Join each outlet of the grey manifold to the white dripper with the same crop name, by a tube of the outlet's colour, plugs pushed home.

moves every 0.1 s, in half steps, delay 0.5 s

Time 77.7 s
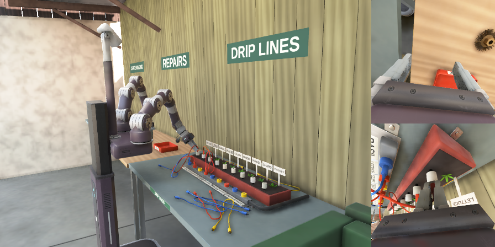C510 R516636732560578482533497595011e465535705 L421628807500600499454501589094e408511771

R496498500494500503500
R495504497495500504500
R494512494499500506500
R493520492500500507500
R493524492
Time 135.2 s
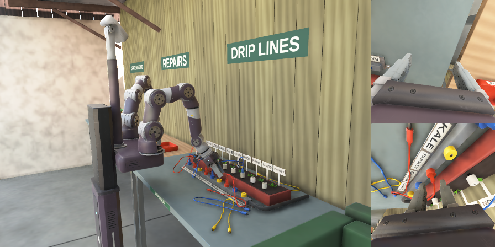C510 R545636612555583497526486595032e499524607 L442628752500600499454501589094e429511716

R474448437487496518500
R481464441486494517500
R488484456487492515500
R494494474491492511500
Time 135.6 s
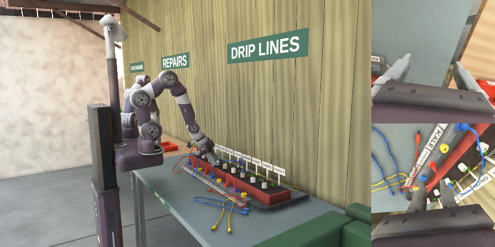C510 R536617605547588510526475593032e480508591 L442628752500600499454501589094e429511717

R498498487496496507500
hold
R499500497500500500500
hold
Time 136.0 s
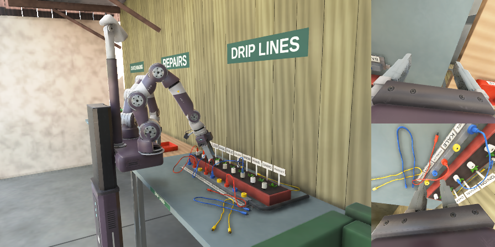C510 R531607594536593505525485596032e469499586 L442628752500600499454501589094e429511717

hold
B499497500
B497488500
B495474500
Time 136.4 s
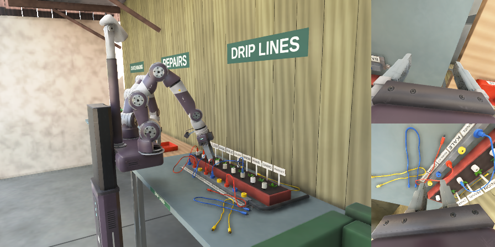C510 R531607592532595503522489597032e470498585 L442627752500600499454501589094e429511717

B492461500
R503502486 B489451499
B488445499
B488443500
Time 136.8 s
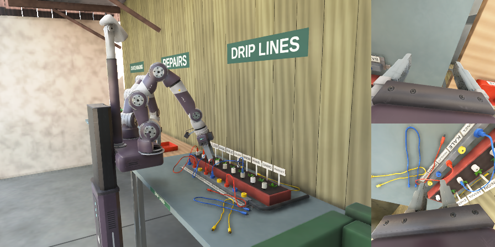C510 R531607592532595503522489597032e470498585 L442628751500600499454501589094e429511716

B488447500
B489454499
B492464499
B495477500
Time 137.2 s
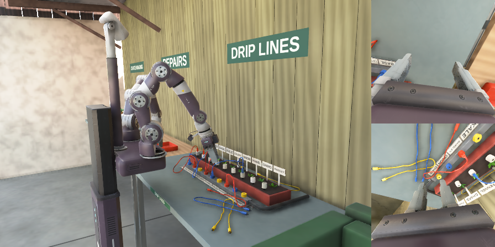C510 R536607573532595503523489597032e474498569 L447627732500600499454501589094e434511700

B498490500
hold
hold
hold
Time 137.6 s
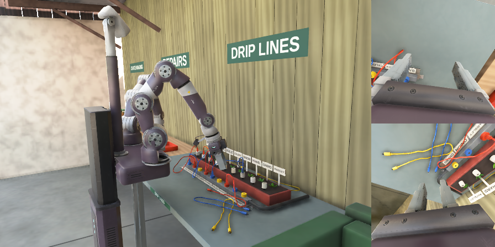C510 R542607550532595504523489597032e480498546 L453627710500600499454500589094e440511677

hold
hold
R489490499504504509500
R475482507508508518500e503484499 Le498500499
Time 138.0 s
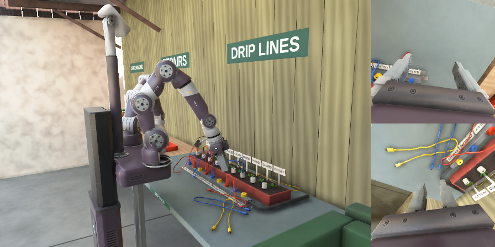C510 R543607546532595503523489597032e482498540 L454628706500600499454501589094e442511671

R455490518510512527500e507480500 Le498500499
R434504527513514530500
R423520541514514531500
R420534556514514531500
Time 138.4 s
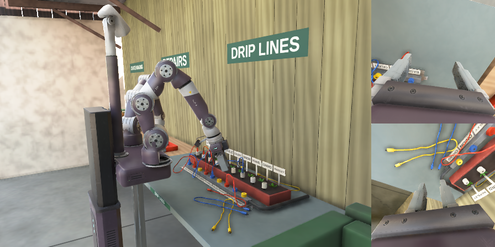C510 R543607546531595504523489597032e482498540 L455627706500600499454501589094e442511671

R431544569513512530500
R444552578513512530515
R459558585512512528500
R474560586513510526500
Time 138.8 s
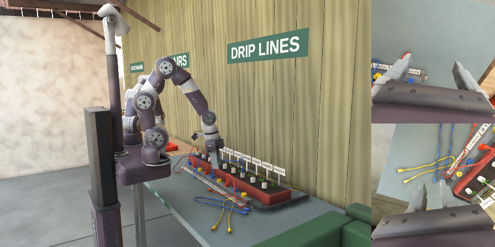C510 R531606551512599509535487593032e482495540 L454628706500600499454501589094e442511671

R487560587514510524500
R499560587512510523500
R509560586511510520500
R517560583511512520500
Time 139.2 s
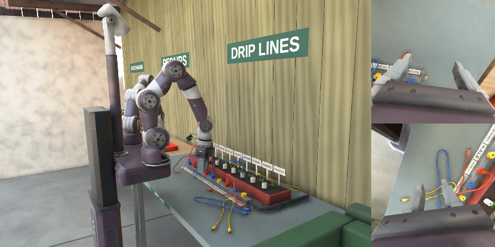C510 R517617567491598517547489588047e489499545 L454627706500600499454501589094e442511671

R523562580511512520500
R528564576511510520500
R534568570512512523500
R534568561514512524500
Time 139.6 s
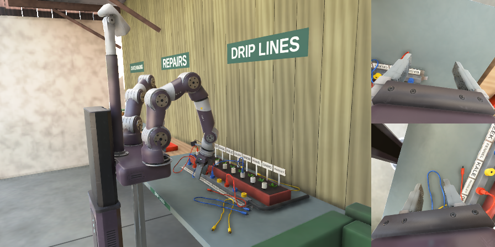C510 R515630586475593525555492583047e505511557 L454628706500600499454501589094e442511671

R526558540511512520500
R513544521510510515500
R505524507507506508500
hold
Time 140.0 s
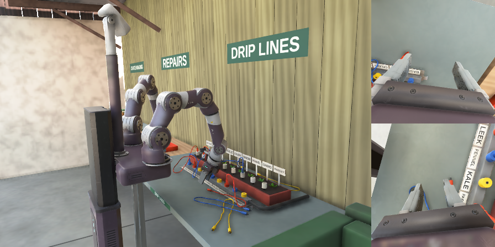C510 R521645604462586534562497578047e518529568 L454628706500600499454501589094e442511671

R499500497
hold
R499500497500500500478
R502500501
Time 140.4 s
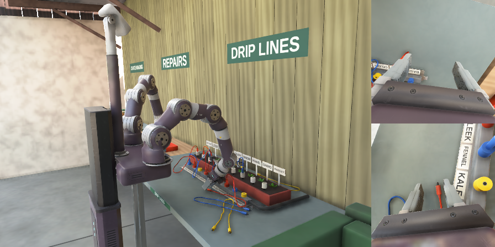C510 R525656613452577542568502574047e528549572 L455628706500600499454501589094e442511671

R502500504
R502500504
R504502505
R502506504
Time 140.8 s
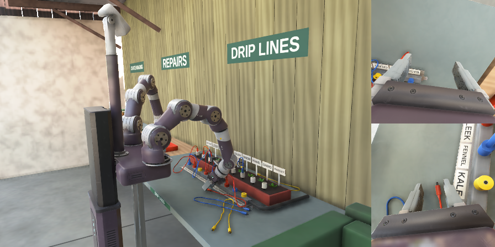C510 R526657613452576543568502573043e529550572 L454628706500600499454501589094e442511671

R501512503
R500514500
R499514497
R499508497501500498500
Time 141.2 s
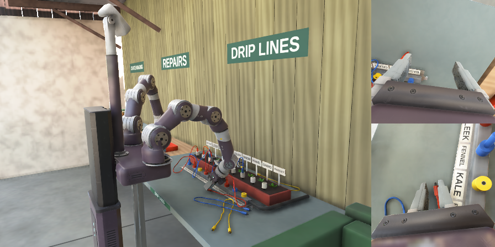C510 R526657614452576543568502573025e529551573 L454628706500600499454501589094e442511671

R499504497
R499504497500500500475
hold
hold
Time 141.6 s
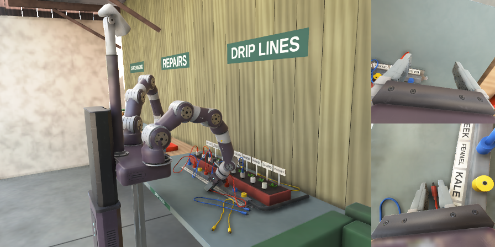C510 R527660615452576543568502573025e529554573 L454628706500600499454501589094e442511671

hold
hold
hold
R492488498
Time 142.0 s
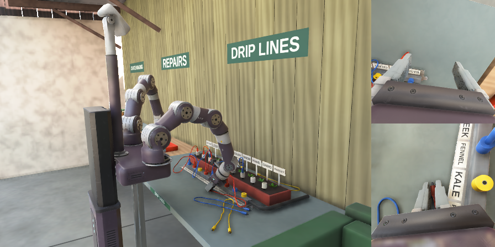C510 R527660615452576544568501573011e529554573 L454628706500600499454501589094e442511671

R486472501
R481468510500510500500
R471474514500520500500
R468486516500528500500
R465494517500532500500
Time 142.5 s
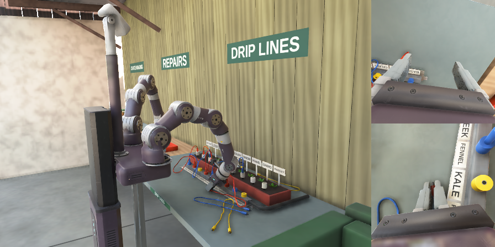C510 R527660615452576544568501573011e529554573 L454628706500600499454501589094e442511671

R465498517500534500500
R466500515500534500500
R464500514502534501500
R467500513502534501500
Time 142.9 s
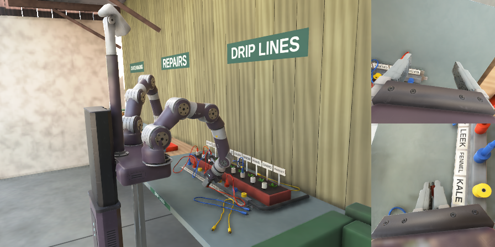C510 R522655617457577548575501566011e526547574 L454628706500600499454501589094e442511671

R471512511500524500500
R476524509501512498500
R483528506
R488524505500502500520
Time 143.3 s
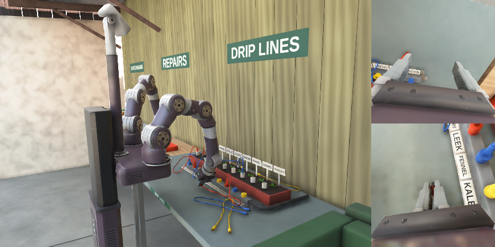C510 R514655621471577557590502544011e518544576 L454628706500600499454501589094e442511671

R493512500
hold
hold
R505502503500500500517
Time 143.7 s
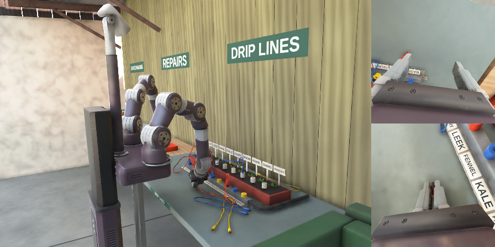C510 R508659624480577561595501530011e511546578 L454628706500600499454501589094e442511671

R505492503502500501500
R508480502504500500500
R503474495514500503500
R501480491524500507500
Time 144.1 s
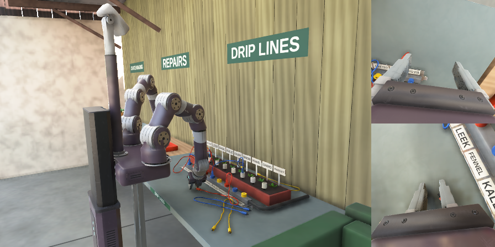C510 R506660624480577561596501530030e510549579 L454627706500600499454501589094e442511671

R501488491526500508500
R500492493521500507500
R500496496511502504500
hold
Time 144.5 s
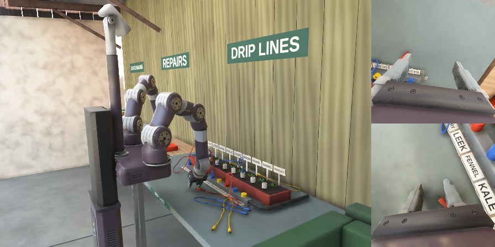C510 R507658625480575563595501530047e510547578 L455628707500600499454501589094e442511671

R499498497
hold
R500494496
R503480486
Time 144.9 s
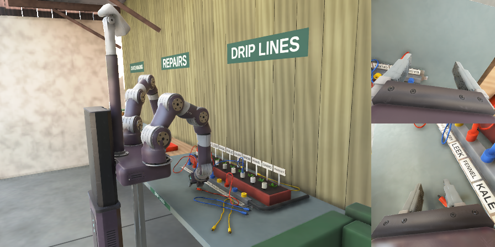C510 R507656623476562574596502530047e514551574 L455628706500600499454501589094e442511671

R507464472502502501500
R510454458502504501500
R514452451500504500500
R512464459500498500500
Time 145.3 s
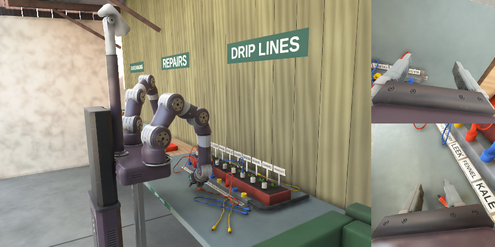C510 R508655623476562575596501529047e514552573 L454628706500600499454501589094e442511671

R507476472500494500500
R503488486
hold
R498498496
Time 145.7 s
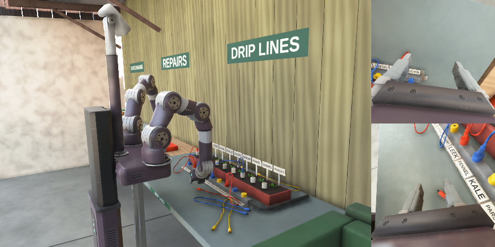C510 R510647617478562576596501527047e515545568 L454628706500600499454501589094e442511671

hold
R499500497500498500478
R501508503500488500500
R500516507500480500500
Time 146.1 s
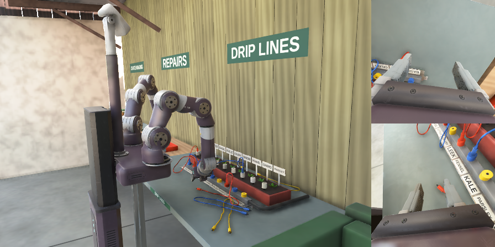C510 R512643612476562575596501529047e516539562 L455628706500600499454501589094e442511671

R502522508500472500500
R502526508500466500500
R503526511500464500500
R503526511500464500500
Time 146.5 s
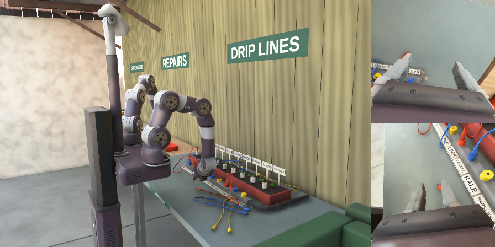C510 R511643612475562574595501531025e516539562 L454627706500600499454501589094e442511671

R502524508500466500500e533532531 Le498500499
R503522506500470500500e551522540 Le498502499
R505522507503472499500e555520545 Le498502499
R505522507503478499500
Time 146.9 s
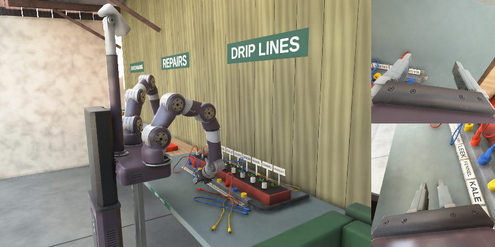C510 R512649614458562567585502552025e521545566 L455628706500600499454501589094e442511671

R502520504500484500500
R500520500501490498500
R497524498501494498500
R498516499
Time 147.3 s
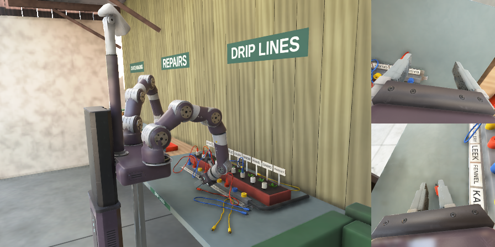C510 R513654617442561554570502572025e529552573 L454627707500600499454501589094e442511671

R499508497498500499475
hold
hold
hold
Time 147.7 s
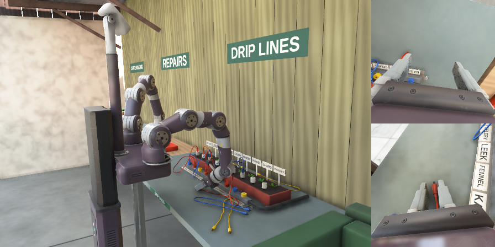C510 R513660617437561548561501579025e534558579 L454628706500600499454501589094e442511671

hold
hold
hold
R496480495493496492500
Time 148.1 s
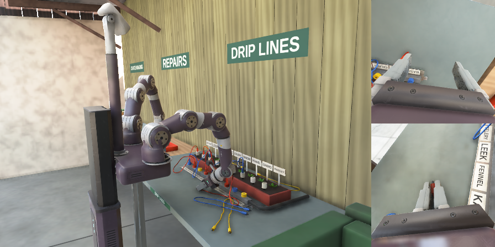C510 R514660618436561547560501580011e535559579 L454628707500600499454501589094e442511671

R499452495488490481500
R504424493487486474500
R507414488487484470500
R514414483487484467500
R521416480487484467500
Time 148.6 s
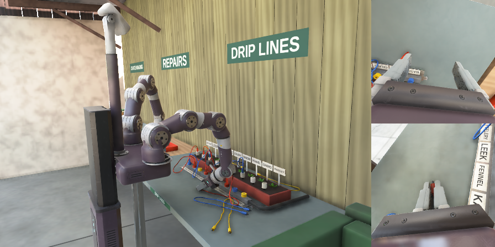C510 R514660618436561548560500580011e535559579 L454628706500600499454501589094e442511671

R528422475488484468500
R533426470488484468500
R538430466489486466500
R544436463490486465500
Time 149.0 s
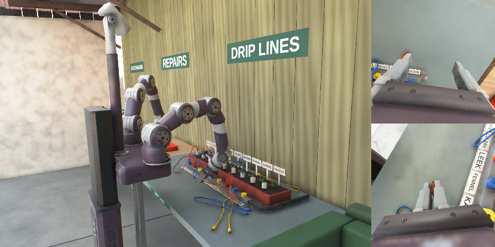C510 R514646616446576536553497585011e527537580 L454628706500600499454501589094e442511671

R552442461492486466500
R561446459492486466500
R567454455493486464500
R572460454493488464500
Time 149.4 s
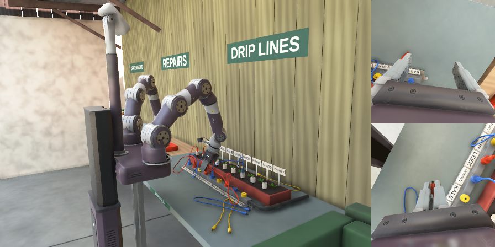C510 R520629611463590523541493591011e516517576 L454628706500600499454501589094e442511671

R578468452493488464500
R585476452496486463500
R591484450496486463500
R592494451496484463500
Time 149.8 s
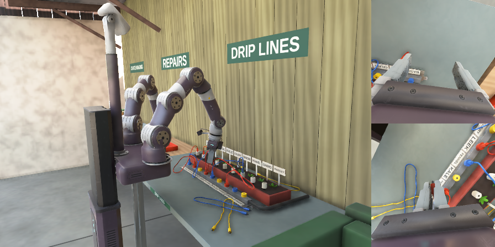C510 R531616603486598516529489595011e508504569 L454628706500600499454501589094e442511671

R595504455495482465500
R591512458496482468500
R575516465497484473500
R557516473497486477500
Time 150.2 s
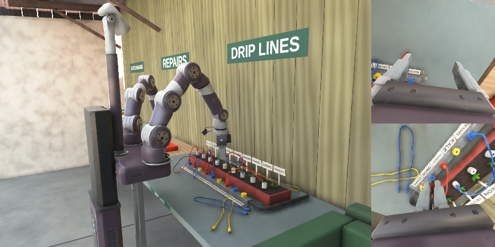C510 R549610594511599512515486598011e505500562 L454628706500600499454501589094e442511671

R549514479498488480500e525522493
R545516482498488483500
R547526483498482483500
R548534481498480483500
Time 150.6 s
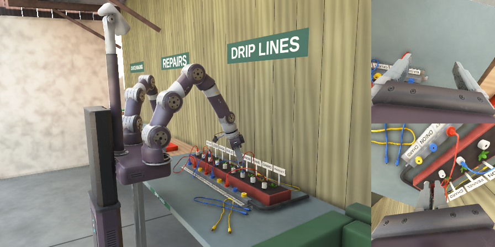C510 R569611585533594512498488599011e511503559 L454628706500600499454501589094e442511671

R545544482497476482500
R541554484496472479500
R529556489497472482500
R514546492496476486500
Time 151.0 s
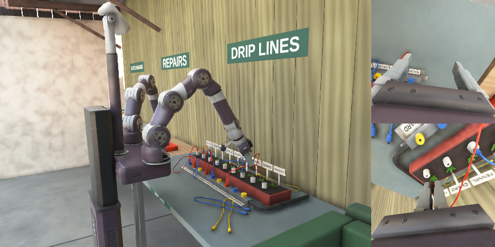C510 R580615581544588515486491599011e516509557 L454627706500600499454501589094e442511671

R506530494498486492500
hold
R499500497
hold
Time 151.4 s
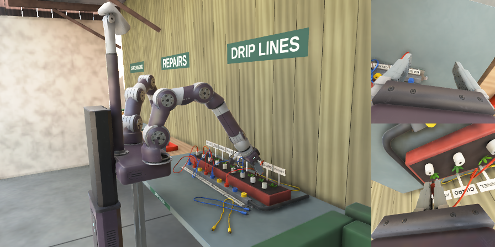C510 R590626578552582522467496594011e518525553 L454627706500600499454501589094e442511671

hold
hold
hold
R502498501502498497500
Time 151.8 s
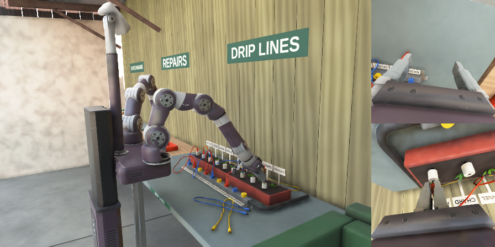C510 R593633577555579527456500590011e518534551 L455627706500600499454501589094e442511671

R502498504503498495500
R501500503
hold
R498504499
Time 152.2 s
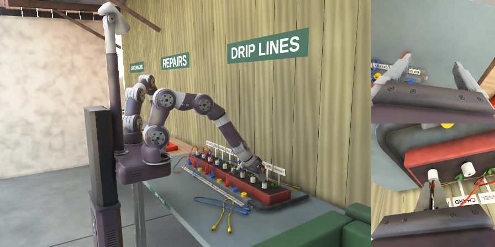C510 R593633577555579527456500590011e518534551 L455628706500600499454501589094e442511671

R499506497
R499510497
R497512498499500502500
R495512497
